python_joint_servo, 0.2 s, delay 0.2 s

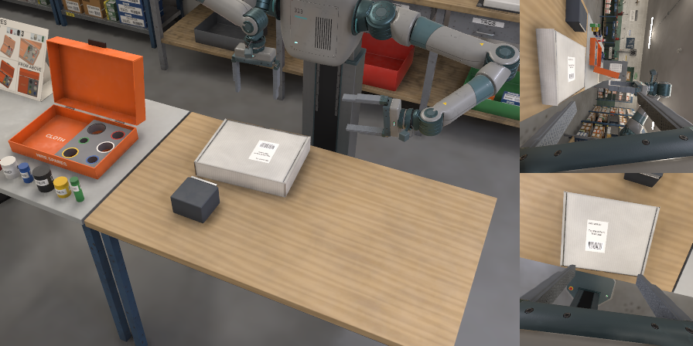R joints 124 24 -111 121 -66 70 82, 463 -64 1062, 0 0 -100, 9 -100 0, 128. L joints 56 84 -71 115 -8 53 1, 462 267 1066, 9 -99 -11, 22 -9 97, 128. Torso joints 691. Base. Camera 1958 737 2183, -66 -35 -66, -45 89 -3
right.servo_j([2.167, 0.419, -1.940, 2.113, -1.144, 1.223, 1.425])
right.gripper.move(0.128)
left.servo_j([0.970, 1.470, -1.235, 2.004, -0.142, 0.927, 0.020])
left.gripper.move(0.128)
torso.move(0.691)
base.move(0.000, 0.000, 0.000)

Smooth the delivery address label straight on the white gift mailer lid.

finish()
